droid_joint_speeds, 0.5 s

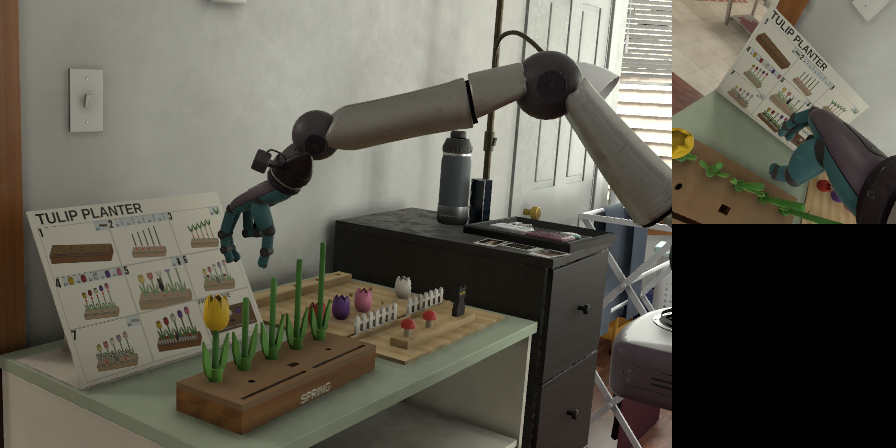R joints -30 47 0 58 -20 42 36, 691 325 208, 0 1 -100, 100 10 0, 46, tips 14 17 124, 24 77 125, 6 77 125, -10 40 66, -21 39 59. Torso joints 614. Base. Camera -197 1248 495, 60 -78 -17, -79 -61 5

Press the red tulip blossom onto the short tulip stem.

[0.37, 0.05, 0.02, 0.13, 0.08, -0.23, -0.24, 0.53, 0.000, 0.000, 0.000, 0.000, 0.000, 0.000, 0.000, 0.000, 0.000, 0.000, 0.000, 0.000, 0.000, 0.000, 0.000, 0.000, 0.000, 0.000, 0.000]
